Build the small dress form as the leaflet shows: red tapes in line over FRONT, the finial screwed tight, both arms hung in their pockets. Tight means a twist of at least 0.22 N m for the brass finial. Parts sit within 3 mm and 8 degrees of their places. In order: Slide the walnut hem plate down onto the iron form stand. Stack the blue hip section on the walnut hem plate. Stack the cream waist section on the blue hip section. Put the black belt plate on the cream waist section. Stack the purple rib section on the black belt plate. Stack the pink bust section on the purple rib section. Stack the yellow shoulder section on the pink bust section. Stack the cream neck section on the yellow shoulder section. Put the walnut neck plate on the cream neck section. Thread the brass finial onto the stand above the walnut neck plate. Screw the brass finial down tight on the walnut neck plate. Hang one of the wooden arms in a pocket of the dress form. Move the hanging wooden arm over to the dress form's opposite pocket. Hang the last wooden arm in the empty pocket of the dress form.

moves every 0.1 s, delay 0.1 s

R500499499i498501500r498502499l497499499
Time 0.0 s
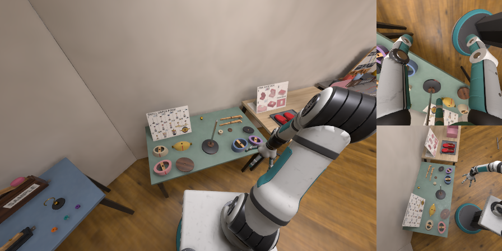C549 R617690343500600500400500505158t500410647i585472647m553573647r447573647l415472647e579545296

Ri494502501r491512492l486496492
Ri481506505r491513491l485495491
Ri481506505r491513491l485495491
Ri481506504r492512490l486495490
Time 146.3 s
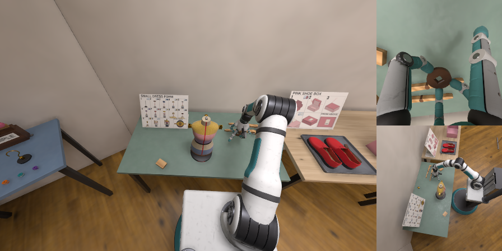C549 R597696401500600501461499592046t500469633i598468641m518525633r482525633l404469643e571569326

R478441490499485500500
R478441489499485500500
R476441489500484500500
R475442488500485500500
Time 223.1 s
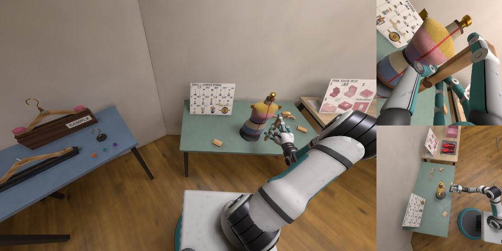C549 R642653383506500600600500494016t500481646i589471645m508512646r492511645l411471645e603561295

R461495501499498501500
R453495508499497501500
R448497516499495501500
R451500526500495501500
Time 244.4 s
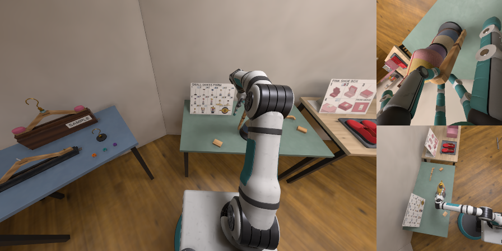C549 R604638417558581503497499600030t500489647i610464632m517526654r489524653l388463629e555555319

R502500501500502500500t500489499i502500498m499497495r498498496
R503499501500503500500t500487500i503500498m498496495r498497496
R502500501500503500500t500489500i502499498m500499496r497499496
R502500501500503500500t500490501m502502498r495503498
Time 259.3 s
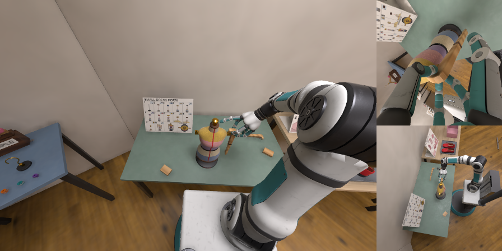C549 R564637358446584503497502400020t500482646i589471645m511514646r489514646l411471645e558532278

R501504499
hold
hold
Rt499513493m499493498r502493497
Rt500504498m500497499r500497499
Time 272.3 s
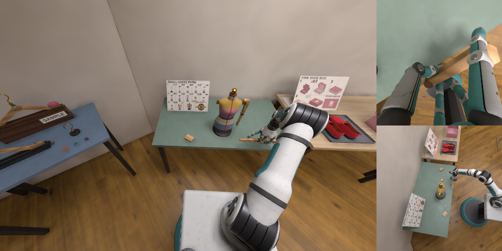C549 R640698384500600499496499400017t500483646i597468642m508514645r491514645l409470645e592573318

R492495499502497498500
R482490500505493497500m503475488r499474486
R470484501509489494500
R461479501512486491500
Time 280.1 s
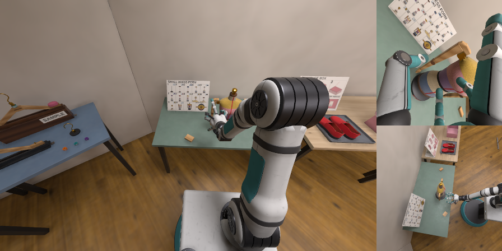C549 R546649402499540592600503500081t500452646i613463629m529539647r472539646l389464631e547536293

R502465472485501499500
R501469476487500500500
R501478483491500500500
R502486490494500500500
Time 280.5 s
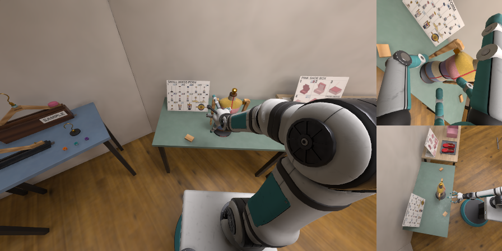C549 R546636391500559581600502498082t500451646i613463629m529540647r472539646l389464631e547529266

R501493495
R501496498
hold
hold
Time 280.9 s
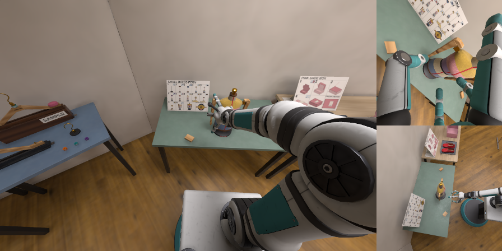C549 R546632388500563578600502498082t500451646i613463629m529540647r472539646l389464631e547528260

hold
hold
hold
hold
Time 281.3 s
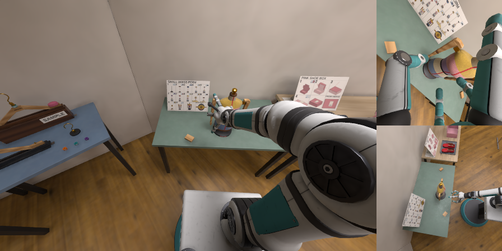C549 R546632388500563578600502498082t500451646i613463629m529540647r472539646l389464631e547528260

hold
hold
hold
hold
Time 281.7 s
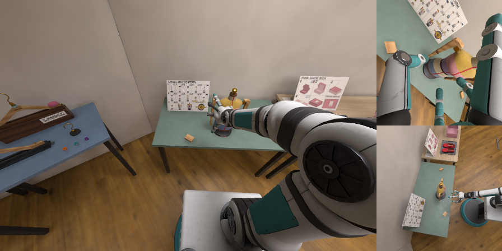C549 R546632388500563578600502498082t500451646i613463629m529540647r472539646l389464631e547528260

done
